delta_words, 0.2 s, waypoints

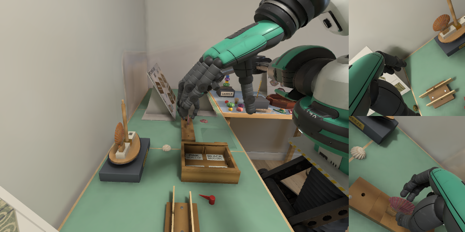R 75 318 708, 0 100 0, -100 0 -1, 26, tips 15 27 124, 24 69 125, 6 68 125, -10 40 66, -22 39 59. L 80 103 275, 0 100 0, 100 0 -3, 96, tips 15 12 123, 21 -106 124, 4 -106 125, -13 -107 122, -28 -104 102. Camera 406, 1 41 91, 100 -3 0

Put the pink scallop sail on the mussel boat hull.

R right 1 down 10 near 1 close 3t500501500i500498500m500498500r500500499l500500500
